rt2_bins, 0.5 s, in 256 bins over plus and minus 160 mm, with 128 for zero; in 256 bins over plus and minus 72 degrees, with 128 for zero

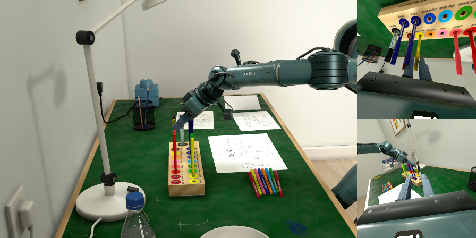R 540 -164 178, 54 84 0, 84 -54 -1, 26. L 688 127 129, 62 -25 -74, 38 92 1, 14. Base. Camera 624 1404 594, 5 -94 -33, -100 -3 -4

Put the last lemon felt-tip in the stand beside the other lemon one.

0 128 128 128 128 128 128 194 116 132 162 129 129 127 222 128 128 128
